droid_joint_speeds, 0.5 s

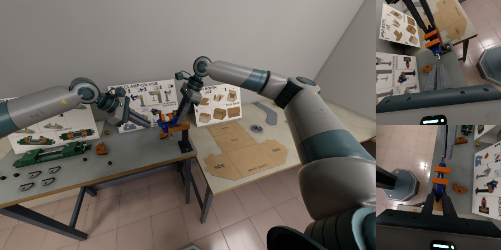R joints 93 42 -82 98 108 -78 -34, 622 -125 1111, -1 44 -90, 100 1 0, 22. L joints 90 37 -83 105 -83 60 -34, 632 19 1107, 15 -59 -79, -96 11 -27, 10. Torso joints 750. Base. Camera 138 -25 1485, 73 -23 -64, -30 -96 0

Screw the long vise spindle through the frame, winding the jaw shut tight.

[0.00, 0.00, 0.00, 0.00, 0.00, 0.00, 0.00, 1.00, -0.92, 0.00, 0.78, -0.34, 0.90, -0.25, -1.88, 1.00, 0.000, 0.000, 0.000, 0.000]
